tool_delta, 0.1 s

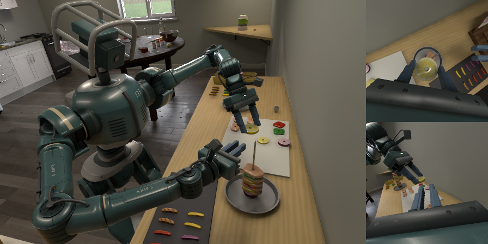R 130 421 565, 72 3 69, 69 1 -72, 14. L 195 428 683, 27 87 -42, -84 0 -54, 57. Base. Camera 704, -4 50 87, 100 9 0

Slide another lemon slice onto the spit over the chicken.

R500500500 L518512512500500500499 B500500500
